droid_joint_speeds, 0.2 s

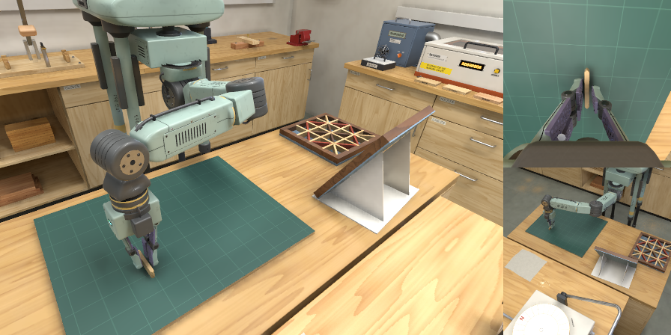R joints -6 105 92 84 -105 -90 -80, 688 -340 42, 0 0 -100, 5 -100 0, 15. Torso joints 617. Base. Camera 1146 -441 548, -65 53 -55, 61 79 4

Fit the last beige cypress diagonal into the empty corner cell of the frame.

[0.01, -0.01, 0.01, -0.01, 0.00, 0.00, 0.00, 1.00, 0.000, 0.000, 0.000, 0.00]
